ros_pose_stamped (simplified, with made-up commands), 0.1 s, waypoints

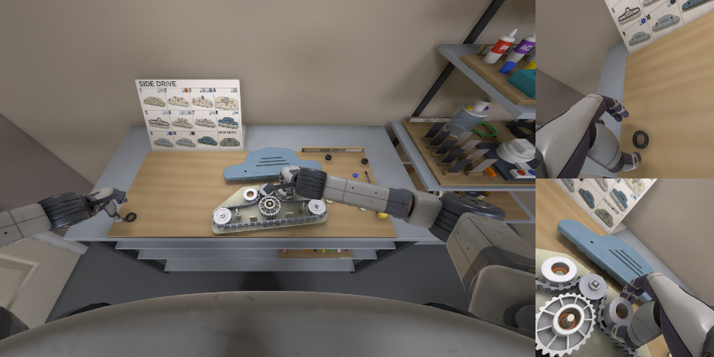R 501 -68 78, 3 3 -100, 98 19 3, 43, tips 19 19 124, 23 77 125, 4 75 125, -10 43 56, -22 42 51. L 423 493 75, 0 0 -100, -91 -41 0, 62, tips 15 -9 124, 23 -86 126, 6 -86 126, -10 -40 66, -22 -39 60. Base. Head 0 54. Camera 123 -1 675, 58 0 -81, 0 -100 0
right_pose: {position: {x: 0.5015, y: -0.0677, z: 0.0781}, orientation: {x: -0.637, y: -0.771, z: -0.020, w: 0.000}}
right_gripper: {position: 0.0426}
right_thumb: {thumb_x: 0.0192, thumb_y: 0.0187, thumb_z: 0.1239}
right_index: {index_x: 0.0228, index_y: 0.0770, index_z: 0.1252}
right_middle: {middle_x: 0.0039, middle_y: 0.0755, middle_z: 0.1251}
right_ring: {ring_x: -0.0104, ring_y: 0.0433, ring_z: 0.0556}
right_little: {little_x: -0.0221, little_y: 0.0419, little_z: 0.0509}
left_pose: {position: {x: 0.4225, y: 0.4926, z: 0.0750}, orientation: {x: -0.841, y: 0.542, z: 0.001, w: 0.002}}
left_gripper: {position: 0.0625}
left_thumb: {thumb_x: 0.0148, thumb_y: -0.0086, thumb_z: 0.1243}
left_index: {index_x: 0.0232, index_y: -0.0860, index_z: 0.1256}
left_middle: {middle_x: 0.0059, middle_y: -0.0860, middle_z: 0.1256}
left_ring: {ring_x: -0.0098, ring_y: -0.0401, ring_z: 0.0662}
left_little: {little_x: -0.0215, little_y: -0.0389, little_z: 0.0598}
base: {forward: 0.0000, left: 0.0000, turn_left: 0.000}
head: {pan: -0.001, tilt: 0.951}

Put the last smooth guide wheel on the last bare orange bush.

right_pose: {position: {x: 0.4972, y: -0.0644, z: 0.0698}, orientation: {x: -0.709, y: -0.705, z: -0.008, w: -0.008}}
right_gripper: {position: 0.0276}
right_thumb: {thumb_x: 0.0244, thumb_y: 0.0588, thumb_z: 0.1088}
right_index: {index_x: 0.0213, index_y: 0.0528, index_z: 0.1191}
right_middle: {middle_x: 0.0049, middle_y: 0.0535, middle_z: 0.1173}
right_ring: {ring_x: -0.0106, ring_y: 0.0436, ring_z: 0.0554}
right_little: {little_x: -0.0217, little_y: 0.0419, little_z: 0.0508}
left_pose: {position: {x: 0.4227, y: 0.4929, z: 0.0745}, orientation: {x: -0.839, y: 0.544, z: 0.000, w: 0.000}}
left_gripper: {position: 0.0628}
left_thumb: {thumb_x: 0.0147, thumb_y: -0.0085, thumb_z: 0.1242}
left_index: {index_x: 0.0232, index_y: -0.0858, index_z: 0.1256}
left_middle: {middle_x: 0.0059, middle_y: -0.0859, middle_z: 0.1260}
left_ring: {ring_x: -0.0099, ring_y: -0.0407, ring_z: 0.0650}
left_little: {little_x: -0.0214, little_y: -0.0388, little_z: 0.0598}
base: {forward: 0.0000, left: -0.0001, turn_left: 0.000}
head: {pan: -0.003, tilt: 0.950}
